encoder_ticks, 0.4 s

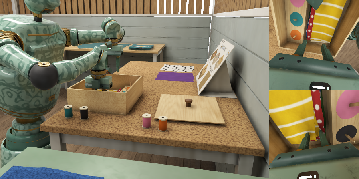R joints 89 30 -81 111 117 -119 30, 467 -96 826, 1 -1 -100, 100 0 1, 32. L joints 105 29 -78 111 140 -127 37, 465 92 944, 1 0 -100, -100 1 -1, 51. Torso joints 204. Base. Camera 872 -1071 1202, -23 93 -29, 97 24 0
3061,2387,1130,3316,3384,696,2389,32,3247,2374,1165,3306,3641,600,2470,51,204,0,0,2048

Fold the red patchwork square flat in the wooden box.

3058,2384,1132,3304,3381,696,2379,24,3247,2374,1165,3306,3641,600,2469,51,204,0,0,2048
